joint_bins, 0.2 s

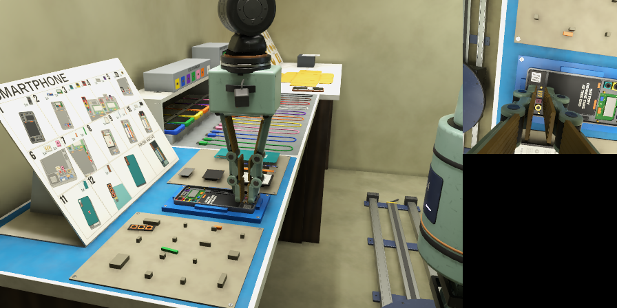R joints -29 34 130 0 16 -62, 534 275 840, 0 0 -100, 100 1 0, 12. Torso joints 78. Camera 363 976 1181, 26 -90 -35, -96 -27 -1

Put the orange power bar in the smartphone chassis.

128 127 128 128 129 128 34 128
